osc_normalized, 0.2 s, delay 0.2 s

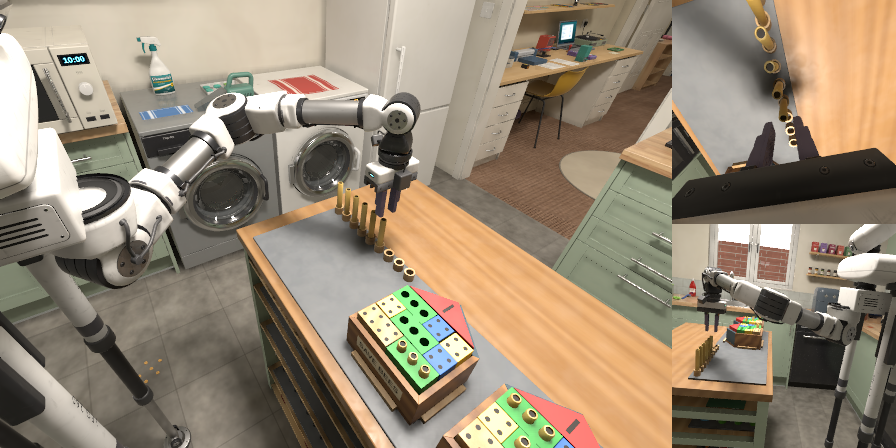R 776 -82 140, 0 -1 -100, 100 -2 0, 27. Base. Camera 316 -536 606, 45 63 -63, 83 -55 4

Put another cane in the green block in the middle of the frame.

[-0.005, -0.002, -0.057, 0.000, 0.000, 0.000, 0.52, 0.000, 0.000, 0.000]
